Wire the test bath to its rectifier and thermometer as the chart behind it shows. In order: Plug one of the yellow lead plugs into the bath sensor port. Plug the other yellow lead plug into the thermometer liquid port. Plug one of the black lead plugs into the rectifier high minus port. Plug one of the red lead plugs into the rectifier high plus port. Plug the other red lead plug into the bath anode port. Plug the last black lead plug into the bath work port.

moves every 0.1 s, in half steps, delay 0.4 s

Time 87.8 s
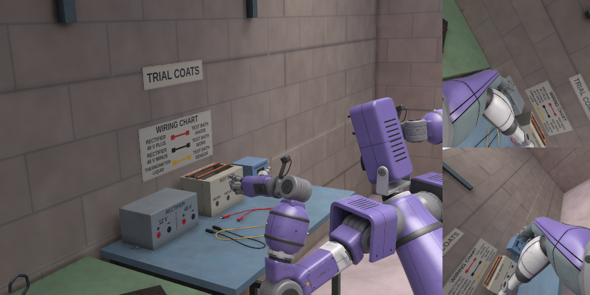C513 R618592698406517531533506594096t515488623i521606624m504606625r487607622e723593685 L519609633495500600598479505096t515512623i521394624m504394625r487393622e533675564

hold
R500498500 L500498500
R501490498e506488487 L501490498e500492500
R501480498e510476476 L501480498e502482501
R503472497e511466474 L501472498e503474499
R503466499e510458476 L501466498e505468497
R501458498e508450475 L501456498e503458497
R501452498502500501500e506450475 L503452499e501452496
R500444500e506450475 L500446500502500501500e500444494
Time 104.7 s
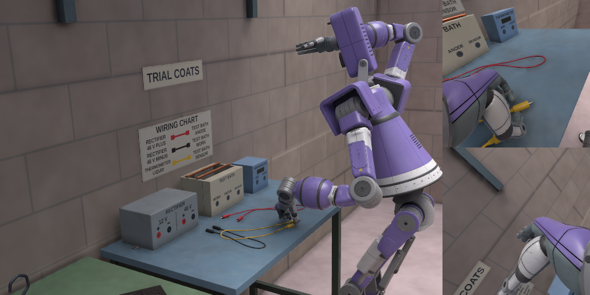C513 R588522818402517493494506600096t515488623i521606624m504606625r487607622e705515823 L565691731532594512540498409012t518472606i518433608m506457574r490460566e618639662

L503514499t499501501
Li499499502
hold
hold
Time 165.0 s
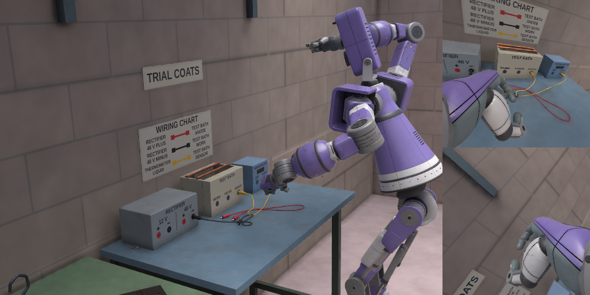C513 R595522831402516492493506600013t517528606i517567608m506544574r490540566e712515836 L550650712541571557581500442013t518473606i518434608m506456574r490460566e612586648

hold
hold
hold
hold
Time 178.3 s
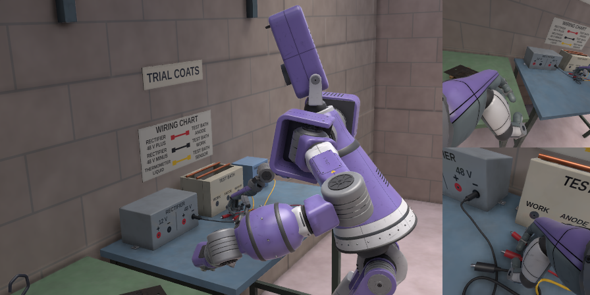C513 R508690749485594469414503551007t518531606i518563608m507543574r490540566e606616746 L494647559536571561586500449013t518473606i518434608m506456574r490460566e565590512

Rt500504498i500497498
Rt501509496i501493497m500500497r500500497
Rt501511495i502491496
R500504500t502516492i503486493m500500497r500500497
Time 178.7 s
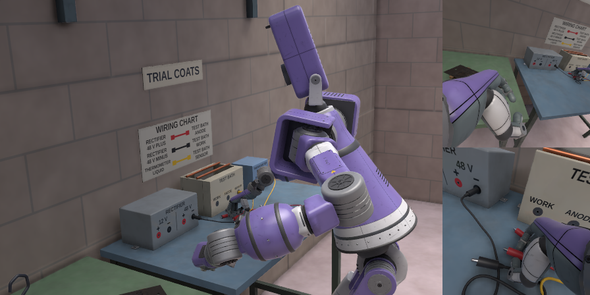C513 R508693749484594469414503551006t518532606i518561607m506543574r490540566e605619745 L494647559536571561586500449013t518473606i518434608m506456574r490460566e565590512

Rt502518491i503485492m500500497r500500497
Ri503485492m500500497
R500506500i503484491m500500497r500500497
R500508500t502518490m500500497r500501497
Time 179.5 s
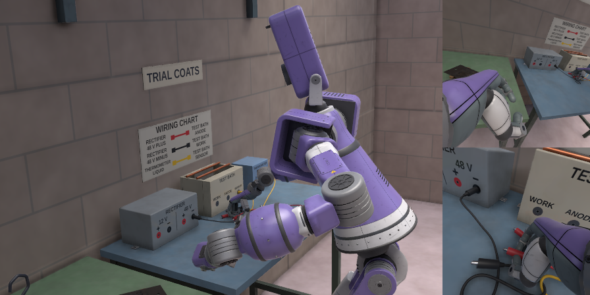C513 R508693749484594470414502552000t518536605i519558606m506543567r490541560e605619744 L494647559536571561586500449013t518473606i518434608m506456574r490460566e565590512

hold
R501504498
R501496498
R499482497
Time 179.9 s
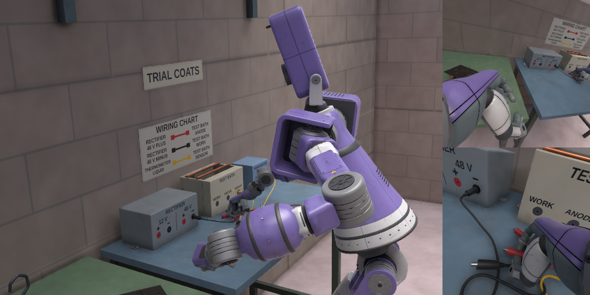C513 R508693749484594470414502552000t518536605i519558606m506544564r490542557e605619744 L494648559536571561586500449013t518473606i518434608m506456574r490460566e565590512

R497466497497504501500t502516491i502484491m500501499r500501499
R493458489494512504500t501512494i501488494m500501498
R485454480491520509500t501508496i500492496
R476454471487530515500
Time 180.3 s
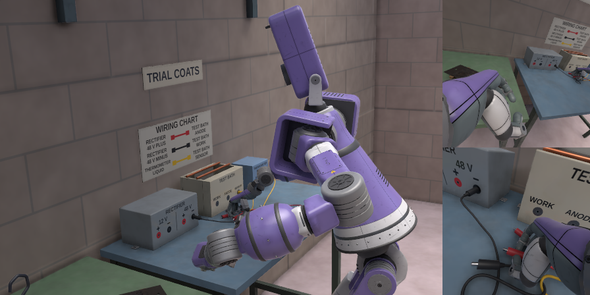C513 R508693749485594469414503552000t518536605i519558607m506544564r490542556e605619745 L494648559536571561586500449013t518473606i518434608m506456574r490460566e565590512

R470456463484538518500
R468458458483544520500t502510495i502491496e510564451
R466462457483548520500t502512494i502489495m500500501e499578434
R465472455488550517500t502514492i503488493e483590418
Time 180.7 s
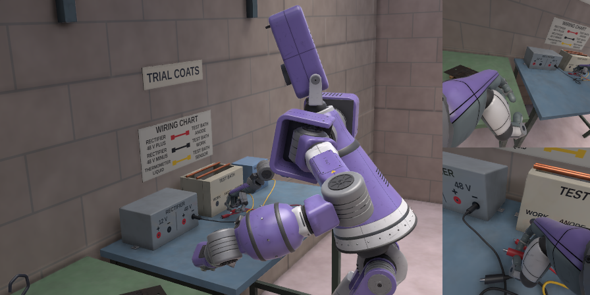C513 R505683746477591467420501560001t517536606i518559607m506545562r490543555e608618745 L494647559536571561586500449013t518473606i518434608m506456574r490460566e565590512

R462482449492552512500t502515491i503486491
R463492448496554507500t502517490i501484490
R459496444499556504500t504519489i499484490
R459500444503554499500
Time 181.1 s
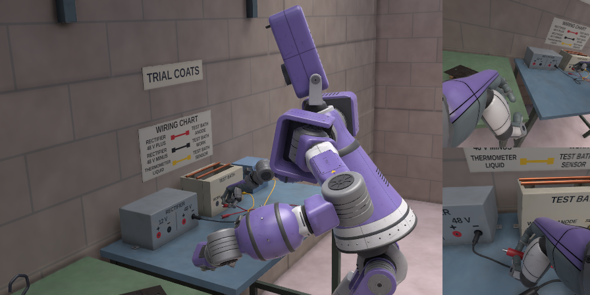C513 R497674737453582468445501583001t517536606i519558607m506545562r490543555e610630735 L494647559536571561586500449013t518473606i518434608m506456574r490460566e565590511

R458502444501554496500e403540398
R458508444499554491500i503483489e394516425
R456512448499550485500e387496454
R455518451496550480500e379484460
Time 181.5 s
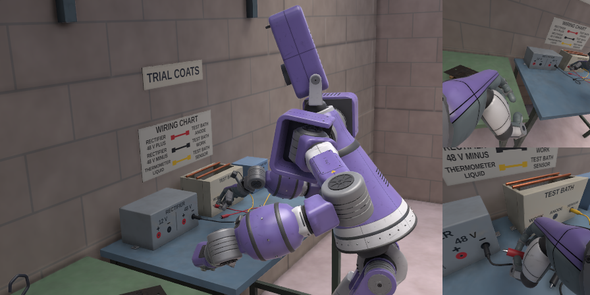C513 R489672727440579487482502598001t516536606i519558607m506545563r490543555e599649712 L494647559536571561586500449013t518473606i518434608m506456574r490460566e565590512

R457522458494548475500e378474449
R458522461492544474500e382462450
R460522468491538476500e392450468
R464520482492530479500e407448488
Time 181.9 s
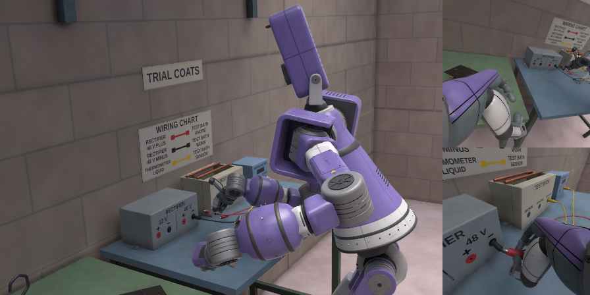C513 R480674716446584510521502598001t517536606i519558607m506545563r490543555e577654695 L494647559536571561586500449013t518473606i518434608m506456574r490460566e565590511

R466516493492524485500e425450498
R472512503495516490500e444458503
R478508510497508495500e463466504
R486508510499504497500t504517490i503484491e479480508
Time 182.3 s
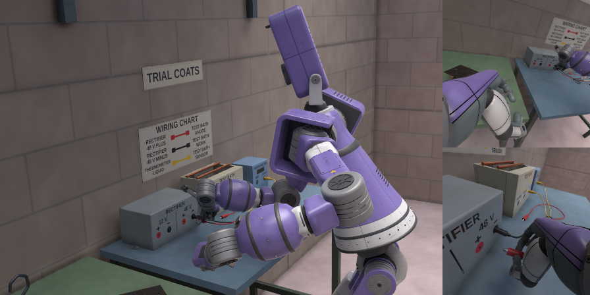C513 R472680709466592519551501586001t517536606i519558607m506545563r490543555e552646686 L494647559536571561586500449013t518473606i518434608m506456574r490460566e565590511

R491504508498502499500t503512493i502488494m500500499e487488508
Rt502508496i501492497e496496505
hold
R500502500
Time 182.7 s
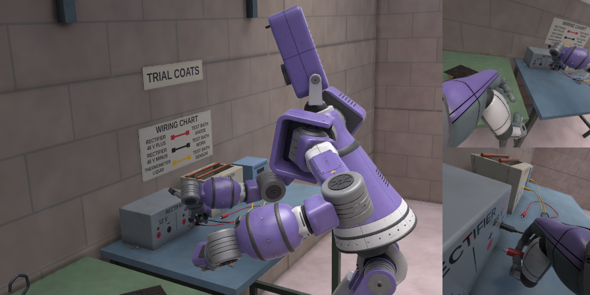C513 R467682710475595520560499580001t517536606i519558607m506545563r490543555e539637686 L494647559536571561586500449013t518473606i518434608m506456574r490460566e565590512

Ri502492495
hold
hold
R497498503
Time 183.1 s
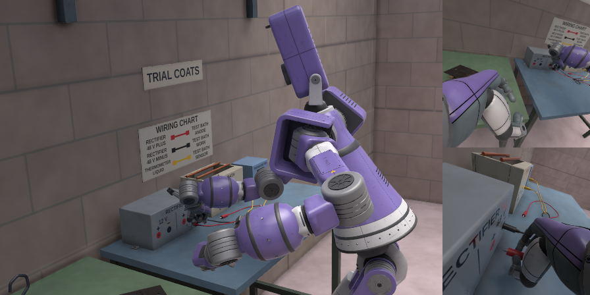C513 R466682710475595519560500580001t518536606i518559608m506545562r490543555e537635687 L494647559536571561586500449013t518473606i518434608m506456574r490460566e565590512

R491498508e491490509
R485500512e485484514
R483500513e485482512
R486500510e487484508
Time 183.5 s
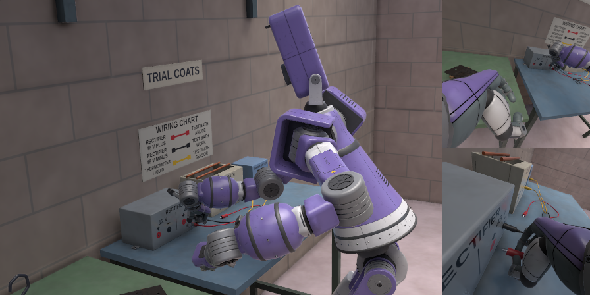C513 R466683710475595519560500580001t518536606i519559607m506545562r490543555e537635686 L494647559536571561586500449013t518473606i518434608m506456574r490460566e565590512

R491500508e491486508
R492500504e494488506
R492500504e494490506
R494500504e496492507
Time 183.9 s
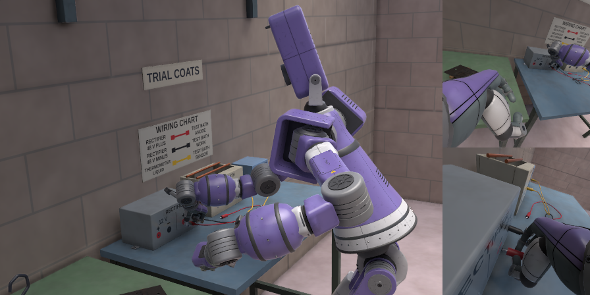C513 R463682713475595519560500580001t518536606i519559607m506545562r490543555e534632688 L494647559536571561586500449013t518473606i518434608m506456574r490460566e565590512

Rt502509495i501491495m500500501e497492508
R497498503t502511494i501489494
Rt503513493i502487493
Rt504515492i503486492
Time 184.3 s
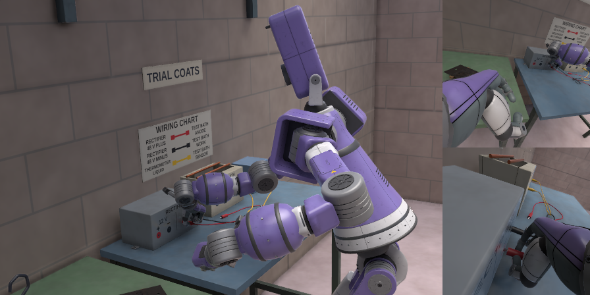C513 R462683713475595519560500580001t517536606i519559607m506545562r490543555e532629690 L494648559536571561586500449013t518473606i518434608m506456574r490460566e565590512

Rt504517490i503484490
R497500503499498502500t504519489i504483490
R495500503503498505500
R495500503506500508500i503483489
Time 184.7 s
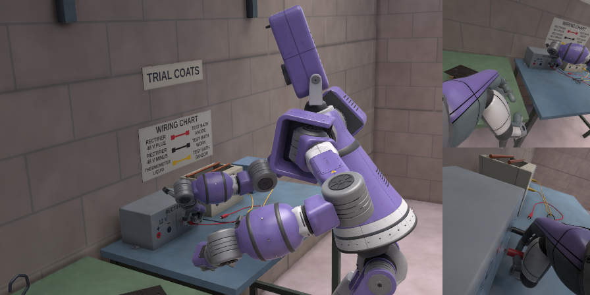C513 R461682714475595519560500580001t517536606i518558607m506545563r490543555e532628691 L494647559536571561586500449013t518473606i518434608m506456574r490460566e565590511

R494500504509500511500e505504510
R494500506511500512500
R489498507508502509500
R487498506503504505500e491490503
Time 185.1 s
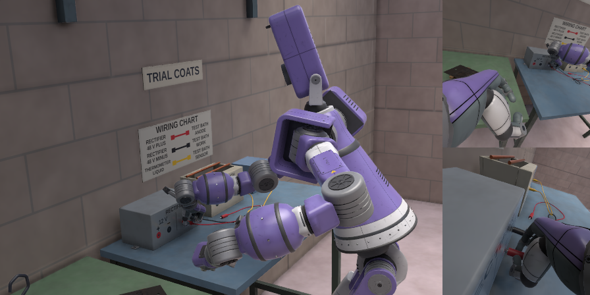C513 R461682714473594520559500580001t517536606i518558607m506545563r490543555e533629691 L494647559536571561586500449013t518473606i518434608m506456574r490460566e565590512

R487496506501504503500e486484504
R487496508501504503500e485482499
Re489486496
hold
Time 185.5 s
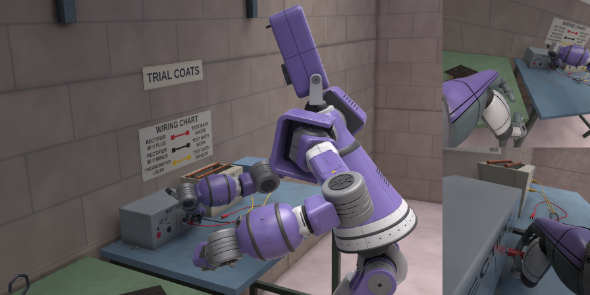C513 R460683714467591526560500580001t516537606i519559607m506545563r490543555e534630692 L494647559536571561586500449013t518473606i518434608m506456574r490460566e565590511

R492498504500500500500
hold
hold
Rt504514492i502486492
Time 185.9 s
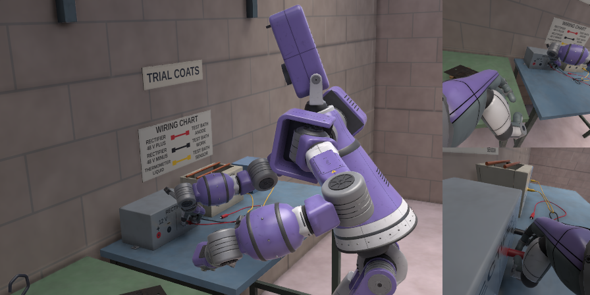C513 R459682715466590527562500578001t516537606i519559607m506545563r490543555e532628692 L494647559536571561586500449013t518473606i518434608m506456574r490460566e565590511

Rt502505498i501495498
R494498504t500499500i499500500
Rt500498500i498501499
Rt500498501i499501500
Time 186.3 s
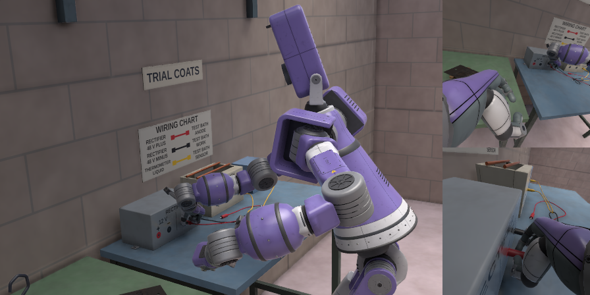C513 R459682715467590527563500578001t516537606i519559607m506545563r490543555e532628692 L494647559536571561586500449013t518473606i518434608m506456574r490460566e565590511

Rt500498500i499502499
Rt500494501i499506500m500499502r500499502
Rt501493500i499507500m500499505r500499505
Ri499504500m500500506r500499505
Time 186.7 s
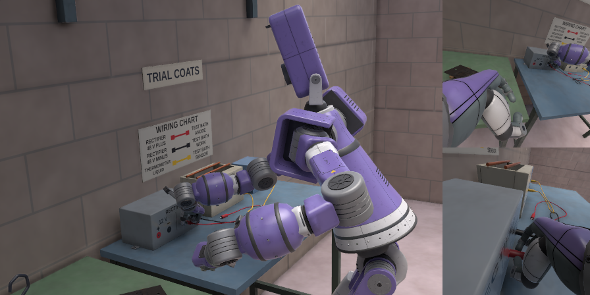C513 R459682715466590527562500578003t515535606i519560608m506545563r490543555e532627692 L494647559536571561586500449013t518473606i518434608m506456574r490460566e565590511

Rt502498500m500500506r500499505
Rm500500505r500499505
Rm500499505r500499505
R503500499r500499503
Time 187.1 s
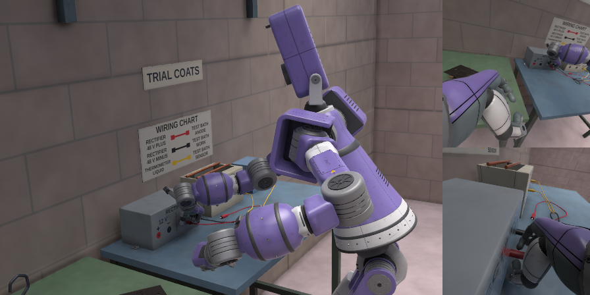C513 R459682715466590527562500578013t516528606i518567608m506544566r490542559e531627692 L494647559536571561586500449013t518473606i518434608m506456574r490460566e565590512

R506498496
R510494495m500500502e506506513
R515484492e513512519
R522476490501498503500e523520525
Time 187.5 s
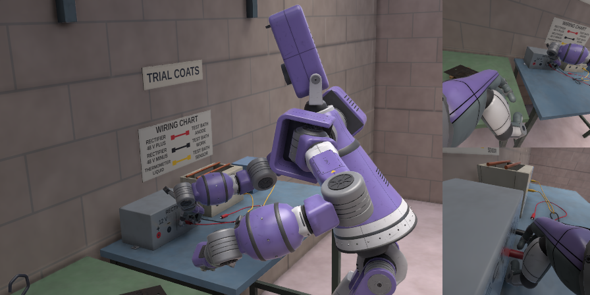C513 R459682715466590527562500578013t517527606i517567607m506544573r490541565e531627692 L494647559536571561586500449013t518473606i518434608m506456574r490460566e565590511

R540470494504492508500
R558464504508486513500
R576468519513478519500m500500499
R587474531515468524500e632554571
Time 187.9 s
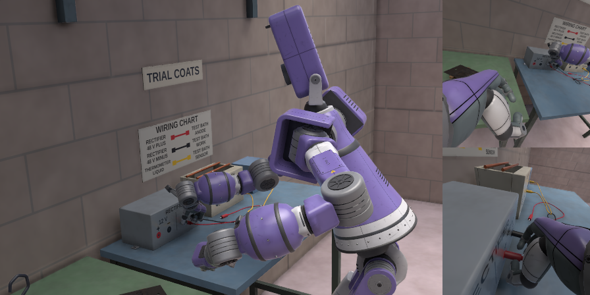C513 R461680714466590527562500578013t517527606i517567607m506543575r490540566e533629695 L494648559536571561586500449013t518473606i518434608m506456574r490460566e565590511

R593482550515460526500e662548571
R592484571513454525500e676516586
R587490588509450518500e672466610
R575500597504448508500e657420617
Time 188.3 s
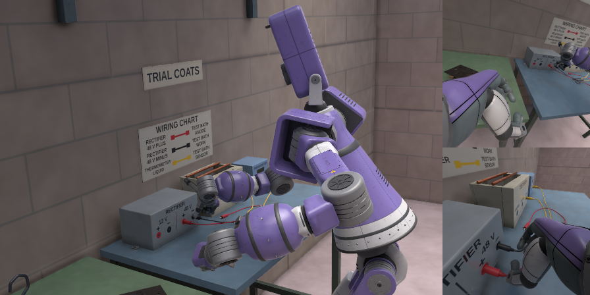C513 R474672716452584527551501586013t517527606i517567607m507544574r490540566e548638707 L494648559536571561586500449013t518473606i518434608m506456574r490460566e565590511

R564516599501448496500e629392606
R556530599502450488500e596384587
R546538591502456482500e561396563
R536542582501462477500
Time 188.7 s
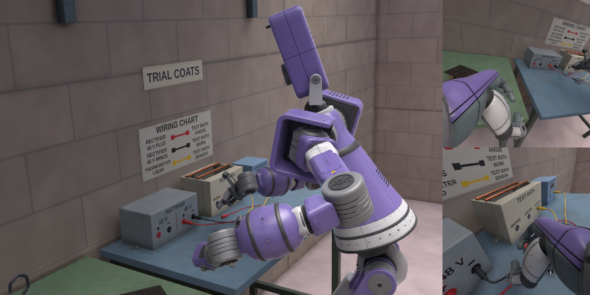C513 R492669731433573513518500598013t517527606i517567607m507543574r490540566e584640726 L494647559536571561586500449013t518473606i518434608m506456574r490460566e565590512

R525534559503474480500
R516524539503484486500
R506512519500492494500
hold
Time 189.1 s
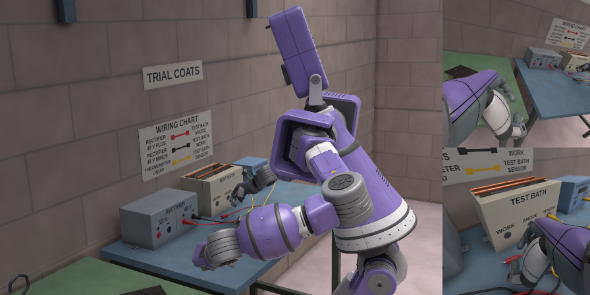C513 R503676750440580491483499599013t517527606i517567607m507544574r490540566e605618745 L494647559536571561586500449013t518473606i518434608m506456574r490460566e565590512

hold
hold
R492504497502500494500t500501500
R484510497502502488500t500504499i500497499m500500499r500500499
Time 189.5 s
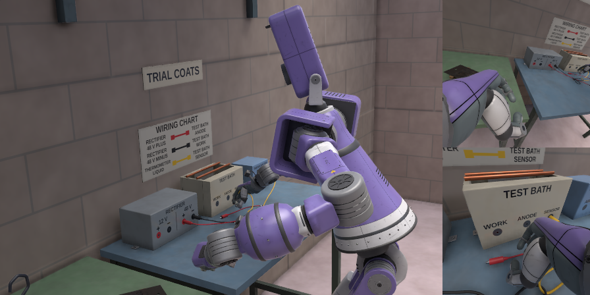C513 R506681757449585485472500596013t517527606i517567607m507544574r490540566e607611748 L494647559536571561586500449013t518473606i518434608m506456574r490460566e565590511

R471518492503504478500t500502500i500499500m499500500r500500501
R461524489505504472500t501504499i501496499m500500499r500500499
R460526489505502472500t500499501i500500501m500500501r500500501
R463528490504502474500
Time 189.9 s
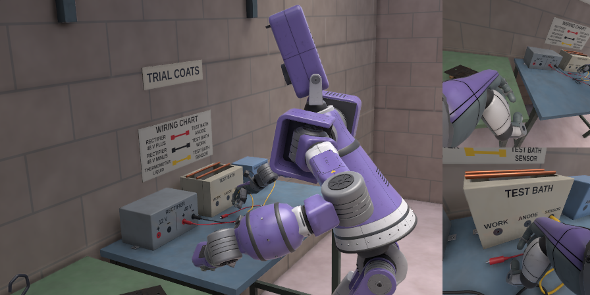C513 R506682757451586486473500596013t517528606i517567607m507544574r490540566e606612748 L494647559536571561586500449013t518473606i518434608m506456574r490460566e565590511

R473526493504502482500
R483524494502500488500t500499500
R492520497
R496518499501500498500t500503500i500497500
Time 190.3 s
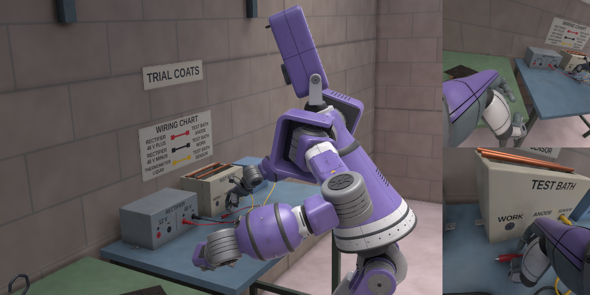C513 R498687755468594490475502597009t518530606i518565607m506543574r490540566e594620745 L494647559536571561586500449013t518473606i518434608m506456574r490460566e565590511

R500514500t500503499i500497499
R500508500t501509496i501492496m500500498r500500498
Rt500502500i500499500m500501500r500500499
Rt501504498i501494498m500500499r500500499
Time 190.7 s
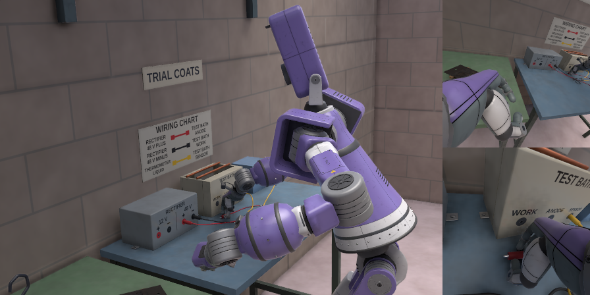C513 R495692754475597491476503597011t517529607i518565608m506543574r490540566e586625742 L494647559536571561586500449013t518473606i518434608m506456574r490460566e565590511

Rt501509496i502490496m500500497r500500497
Rt502515492i503485492
Rm500500497r500500497
R500502500t502517491i503484492m500500497r500500497
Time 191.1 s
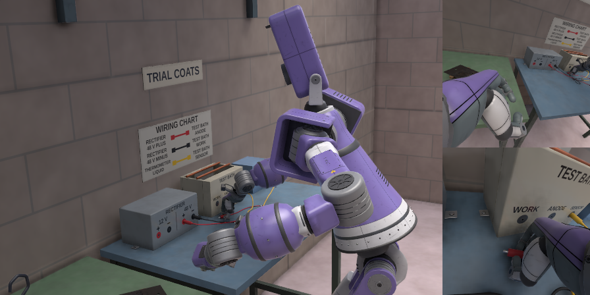C513 R495693754476597491476503597004t518534605i518561606m506544573r490540565e586625741 L494647559536571561586500449013t518473606i518434608m506456574r490460566e565590511

Rm500500497
R500504500t501517490m500500497r500501497
R500508500m500500497r500501497
hold
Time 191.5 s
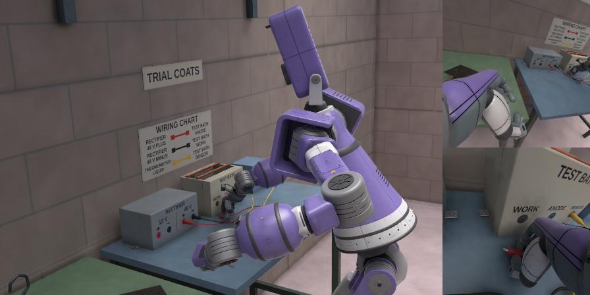C513 R495693754476597491476503597000t519536605i519559606m506544569r490540562e586625741 L494647559536571561586500449013t518473606i518434608m506456574r490460566e565590511

Rm500501497r500501498
hold
hold
Rt500509495i501491496
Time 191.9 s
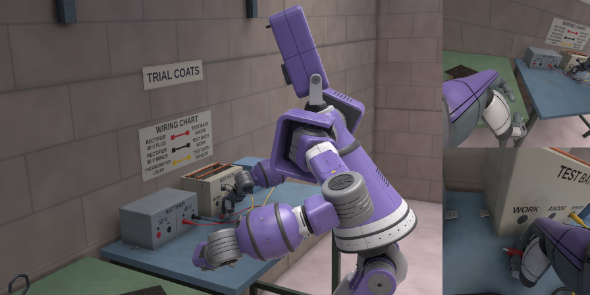C513 R495693754475596491476502597000t519536605i519558606m506544565r490541558e586625741 L494647559536571561586500449013t518473606i518434608m506456574r490460566e565590511

R500508500499500502500t500499500i500499500m500499501r500499501
R500506500498500506500i500501500
R501506498497500508500
R500504500498500506500i500499500
